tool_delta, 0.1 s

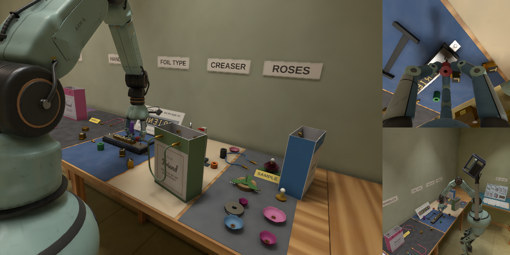R -215 326 833, 0 100 -1, -32 -1 -95, 19, tips 0 -18 146, 15 8 146, -15 9 146. Base. Camera 396, 2 31 95, 100 -5 0

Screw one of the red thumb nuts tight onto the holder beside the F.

R504498501500500500485t500521489i478484484m523484484 B500500500
